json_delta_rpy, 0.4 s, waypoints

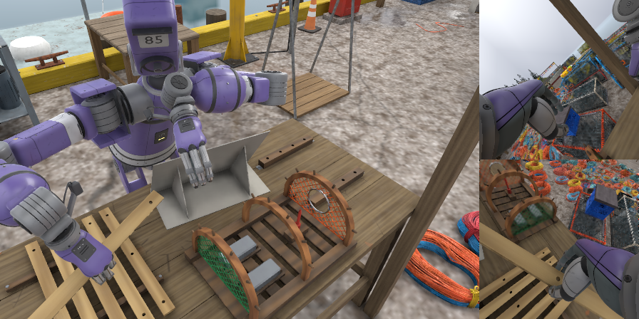R 450 -383 264, -45 -1 -89, 81 41 -41, 31, tips 15 21 124, 21 67 125, 4 67 125, -12 66 122. L 503 -134 423, 48 -4 -87, -80 39 -46, 28, tips 15 -25 124, 21 -68 126, 4 -69 125, -13 -69 122. Base. Camera 1006 -425 962, -59 49 -64, 62 78 2

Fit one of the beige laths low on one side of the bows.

{"right": {"position": {"x": 90.3, "y": 84.8, "z": 86.2}, "rotation": {"roll": -2.1, "pitch": 1.0, "yaw": -21.5}, "grip": 0.17, "thumb": {"thumb_x": 0.0, "thumb_y": 17.2, "thumb_z": -4.0}, "index": {"index_x": -0.4, "index_y": -9.5, "index_z": -2.1}, "middle": {"middle_x": 0.6, "middle_y": -3.7, "middle_z": -1.6}, "ring": {"ring_x": -0.3, "ring_y": -2.9, "ring_z": -0.6}}, "left": {"position": {"x": 2.5, "y": -7.9, "z": 7.1}, "rotation": {"roll": -9.7, "pitch": -22.4, "yaw": 9.8}, "grip": 0.30, "thumb": {"thumb_x": 0.1, "thumb_y": 0.3, "thumb_z": 0.1}, "index": {"index_x": 0.0, "index_y": -0.4, "index_z": 0.1}, "middle": {"middle_x": 0.0, "middle_y": 0.6, "middle_z": -0.6}, "ring": {"ring_x": 0.0, "ring_y": 0.1, "ring_z": 0.0}}, "base": {"forward": 0.0, "left": 0.2, "turn_left": 0.0}}
